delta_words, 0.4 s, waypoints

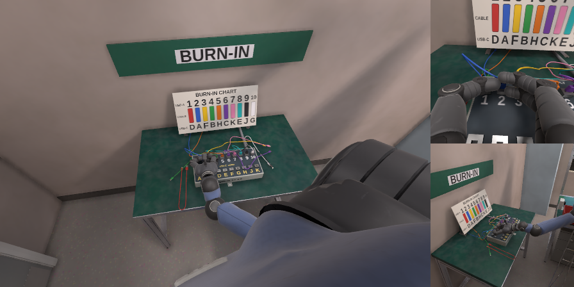R -67 868 628, -17 42 89, 98 3 17, 0, tips 0 -15 159, 15 1 158, -15 15 161. Base. Head -35 50. Camera 953, 0 77 64, 100 0 0

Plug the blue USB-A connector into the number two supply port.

R down 6 tipnear 1 close 1t500508495i500497498m500490495 B500500500 E501500
